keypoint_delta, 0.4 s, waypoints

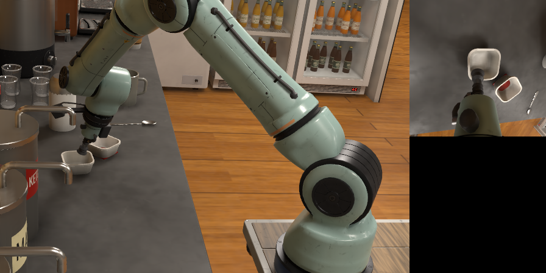R -220 674 1283, -31 94 11, -55 -28 79, 40. Camera 735, 5 42 90, 99 -11 0

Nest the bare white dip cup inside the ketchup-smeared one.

R485517518516502497516508499
